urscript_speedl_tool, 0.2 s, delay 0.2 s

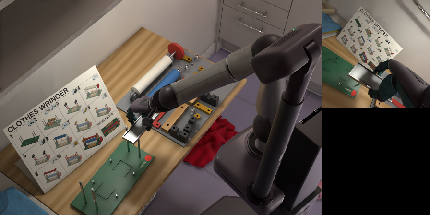R -71 1304 971, 0 100 0, -84 0 54, 44, tips 15 16 124, 24 75 126, 6 75 125, -10 43 56, -22 42 51. Base. Camera 1534, 0 78 63, 100 0 0

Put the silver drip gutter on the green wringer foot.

speedl(in_tool([0.179, 0.044, 0.143, 0.00, 0.00, 0.00]), a=5)
rq_move(178)
set_thumb([0.000, 0.000, 0.000])
set_index([0.000, 0.000, 0.000])
set_middle([0.000, 0.000, 0.000])
set_ring([0.000, 0.000, 0.000])
set_little([0.000, 0.000, 0.000])
set_base([0.000, 0.000, 0.00])
